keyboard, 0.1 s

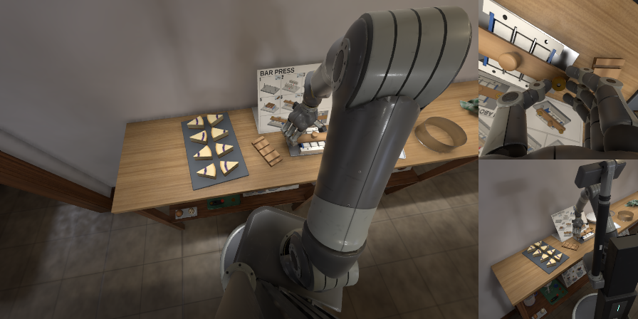R 261 668 485, 1 100 0, -84 0 -54, 26, tips 0 -24 175, 30 22 177, 0 25 178, -30 21 177. Base. Camera 755, 0 88 47, 100 0 0

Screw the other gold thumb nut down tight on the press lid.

> e12 x16 index 0 -1 0 middle 0 -2 0 ring 0 -2 0
